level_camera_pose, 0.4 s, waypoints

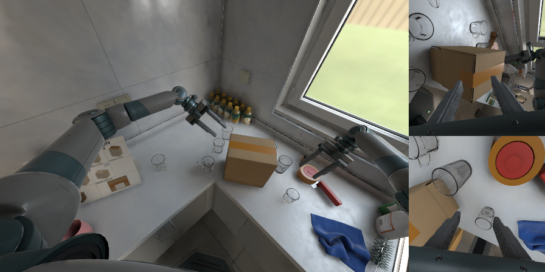R 530 663 390, -53 83 -17, 68 30 -67, 71. L 74 515 534, 75 61 -25, 64 -76 8, 62. Base. Head 12 46. Camera 819, 0 72 69, 100 0 0
R633666347447583483568530433071 L519629384575561475564424508062 B500500500 E500500

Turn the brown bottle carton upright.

R609665355419559505504514401076 L520655378582552478542469585075 E496501
